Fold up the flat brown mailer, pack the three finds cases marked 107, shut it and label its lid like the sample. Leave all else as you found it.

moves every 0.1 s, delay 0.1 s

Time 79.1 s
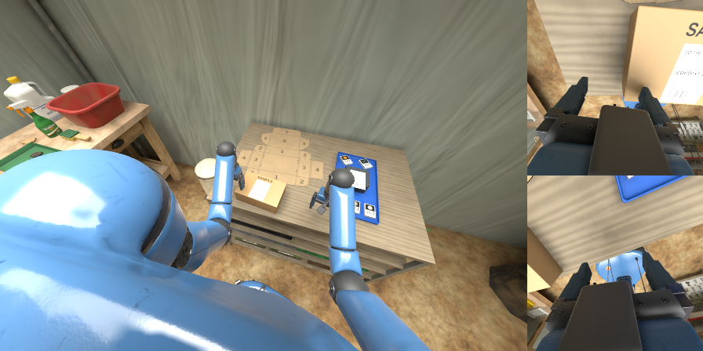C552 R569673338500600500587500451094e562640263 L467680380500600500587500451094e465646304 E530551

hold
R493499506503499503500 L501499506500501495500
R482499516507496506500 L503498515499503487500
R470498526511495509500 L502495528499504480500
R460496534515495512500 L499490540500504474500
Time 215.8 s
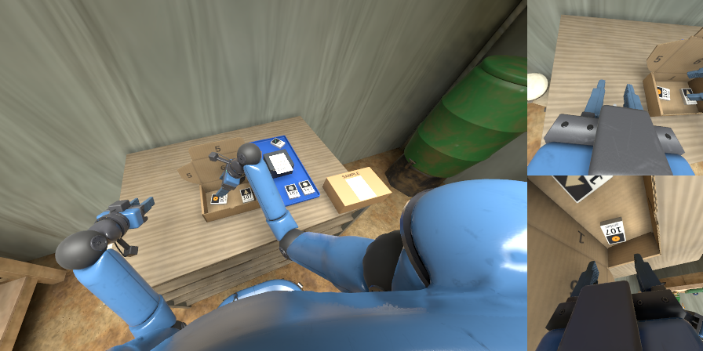C552 R464644349445583508493506400067e531644292 L406628323490558581599500512036e445653233 E483552

R549475512507513506500
R549477518506513505500
R549479524506513505500
R547483530505513504500
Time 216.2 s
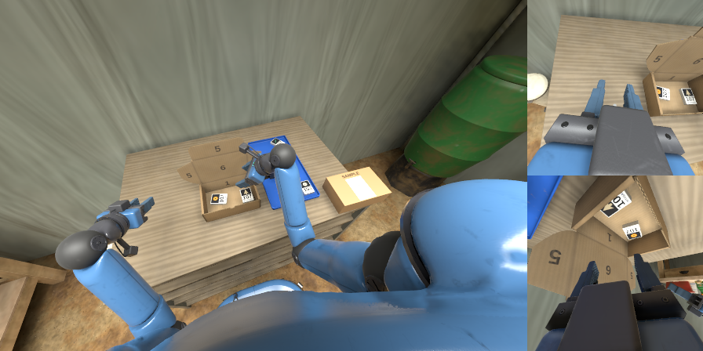C552 R486633355440575529472514405067e541648288 L406627323490557581599500512036e445653233 E483552

R545486534504512503500
R542491539503511502500
R539495543502509502500
R536500546500508501500
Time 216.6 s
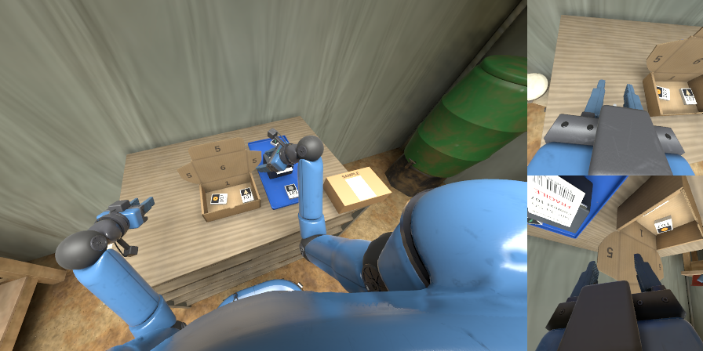C552 R506627369443569544455518413067e548647293 L406627323490557581599500512036e445653233 E483552

R533503548499507501500
R530507549499506501500
R528510549499506501500
R525514549498505502500
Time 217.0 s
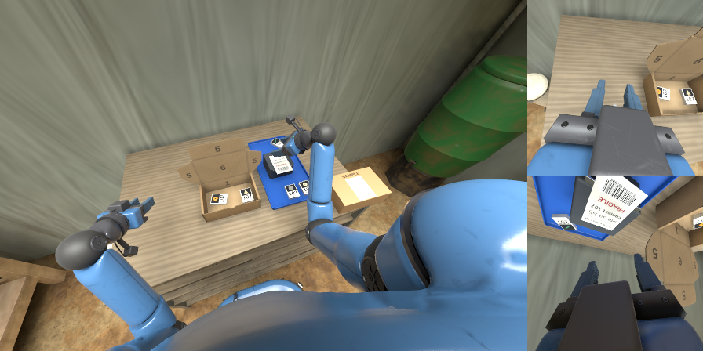C552 R521628390446569549445516418067e553642303 L406627323490558581599500512036e445653233 E483552

R523517549497504502500
R520522548496504501500
R517526547495503501500
R513532544494502501500
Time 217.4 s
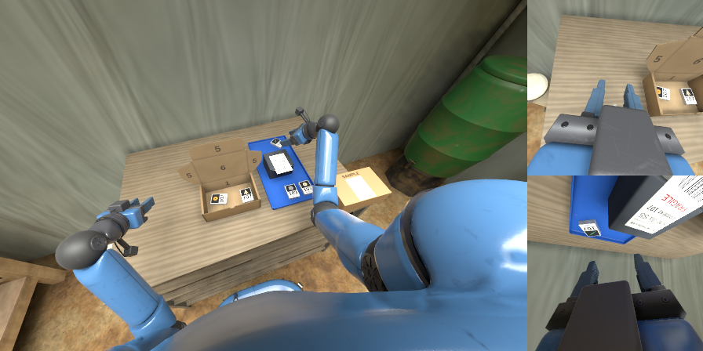C552 R532636412447570549440510421067e557634314 L406627323490558581599500512036e445653233 E483552

R509535540494502501500
R505533531494502500500
R501528520495501500500
R499516510
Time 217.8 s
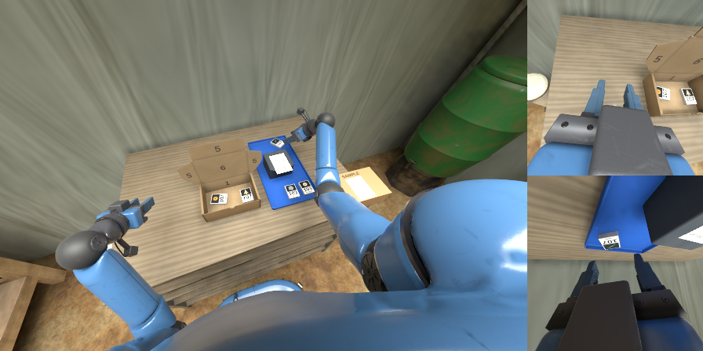C552 R537650429447573543438501422067e560623326 L406627323490558581599500512036e445653233 E483552

hold
R499500499500501499500
hold
R499501500
